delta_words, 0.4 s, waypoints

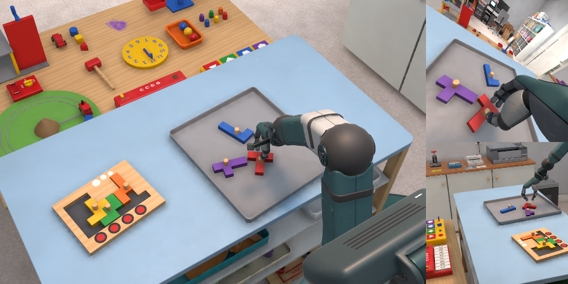R 142 1211 981, -5 100 -5, -14 4 99, 20, tips 16 30 123, 23 65 125, 6 65 125. Base. Camera 1277, 0 77 64, 100 0 0

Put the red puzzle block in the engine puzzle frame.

R right 1 down 4 away 1 tipaway 4 ccw 7 tipright 4 open 8t499495501i500504500m500503500 B500500500
